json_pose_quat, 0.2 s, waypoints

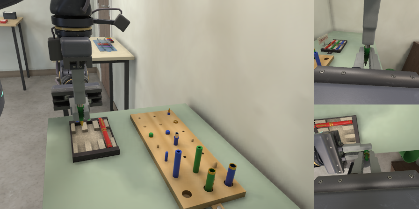R 370 -194 176, 0 0 -100, -1 -100 0, 13. L 370 -197 135, 0 -100 0, -100 0 -1, 10. Base. Camera 347 -657 374, 35 83 -43, 93 -36 6
{"right": {"position": [0.370, -0.194, 0.176], "rotation": [0.000, 1.000, -0.003, 0.000], "gripper": 0.013}, "left": {"position": [0.370, -0.197, 0.135], "rotation": [0.499, 0.498, -0.503, 0.500], "gripper": 0.010}, "base": [0.000, 0.000, 0.000]}

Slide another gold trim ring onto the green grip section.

{"right": {"position": [0.370, -0.194, 0.170], "rotation": [0.001, 1.000, -0.003, 0.001], "gripper": 0.000}, "left": {"position": [0.370, -0.197, 0.136], "gripper": 0.000}}
